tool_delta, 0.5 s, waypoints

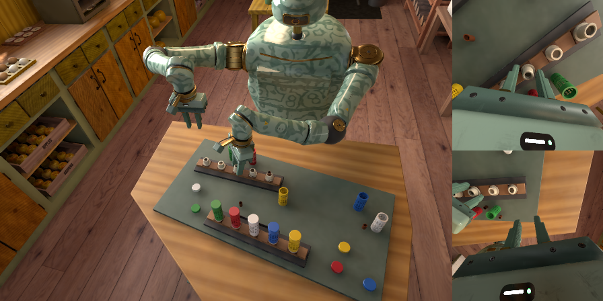R -178 630 708, 0 100 0, -98 0 19, 27. L -42 753 606, -16 98 -6, -33 0 94, 35. Base. Camera 808, -8 74 67, 99 11 0

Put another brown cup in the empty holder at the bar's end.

R491468517 L496484466499500500500 B500500500
